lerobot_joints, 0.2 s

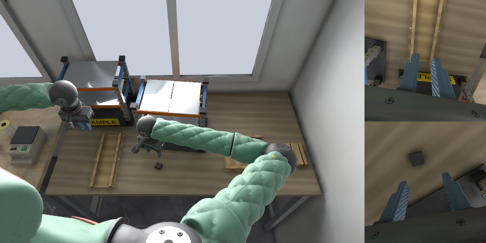R joints 57 38 -85 118 59 -88 102, 578 -63 118, 0 0 -100, 38 93 0, 50. L joints 78 56 -88 133 -101 89 -103, 556 193 313, 0 0 -100, 1 100 0, 19. Torso joints 911. Base. Camera 51 -285 1107, 58 9 -81, 11 -99 -3
{"right_j1.pos": 56.5, "right_j2.pos": 38.1, "right_j3.pos": -85.2, "right_j4.pos": 118.1, "right_j5.pos": 59.1, "right_j6.pos": -88.2, "right_j7.pos": 101.7, "right_grip.pos": 46, "left_j1.pos": 77.9, "left_j2.pos": 56.0, "left_j3.pos": -87.8, "left_j4.pos": 133.0, "left_j5.pos": -100.7, "left_j6.pos": 88.7, "left_j7.pos": -103.3, "left_grip.pos": 17, "t1.pos": 910.9, "forward.pos": 0.0, "left.pos": 0.0, "turn_left.pos": 0.0}

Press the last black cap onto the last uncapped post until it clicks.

{"right_j1.pos": 54.1, "right_j2.pos": 38.9, "right_j3.pos": -87.0, "right_j4.pos": 117.2, "right_j5.pos": 55.8, "right_j6.pos": -85.4, "right_j7.pos": 101.3, "right_grip.pos": 46, "left_j1.pos": 78.0, "left_j2.pos": 56.0, "left_j3.pos": -87.8, "left_j4.pos": 133.0, "left_j5.pos": -100.7, "left_j6.pos": 88.7, "left_j7.pos": -103.4, "left_grip.pos": 17, "t1.pos": 910.6, "forward.pos": 0.0, "left.pos": 0.0, "turn_left.pos": 0.0}
